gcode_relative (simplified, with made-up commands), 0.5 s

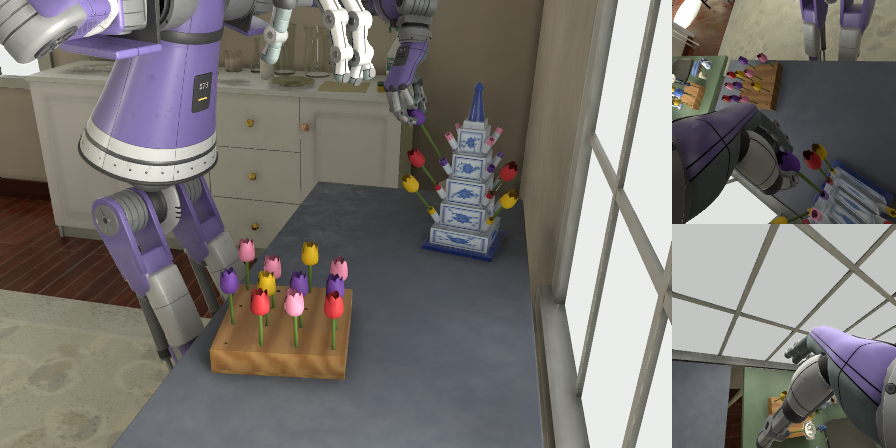R 538 -430 526, 0 0 -100, 97 -26 0, 96, tips 15 -12 123, 21 106 124, 4 106 125, -13 107 122. L 381 250 310, 32 30 -90, 29 87 39, 23, tips 15 -27 124, 24 -65 125, 6 -64 125, -10 -40 64. Base. Camera 836 -944 622, -43 81 -40, 88 47 1

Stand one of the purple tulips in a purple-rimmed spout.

T2 G91 G1 X3.2 Y3.3 Z-6.8 A0.0 B0.0 C0.0 S21.0
